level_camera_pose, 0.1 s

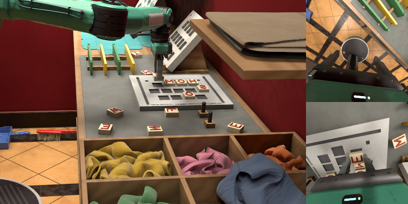R 42 565 1730, 1 100 -1, -15 1 99, 41. L -417 352 1940, 0 100 0, 64 0 -77, 110. Base. Camera 636, 1 37 93, 100 -4 0
R511641682501600499485501599041 L396588735500600500564500423110 B500500500

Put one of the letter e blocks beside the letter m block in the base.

R511643682500600500484500599031
